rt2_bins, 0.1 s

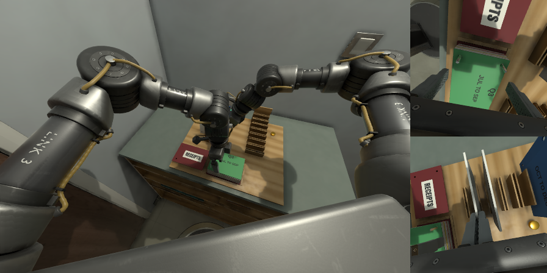R 565 -184 122, 21 38 -90, 87 -50 0, 3. L 409 -135 86, -3 -13 -99, 86 -50 4, 110. Base. Camera 126 -15 611, 62 -11 -78, -18 -98 0

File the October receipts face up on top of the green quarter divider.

0 128 128 143 129 129 127 255 129 128 136 122 115 128 0 128 128 128
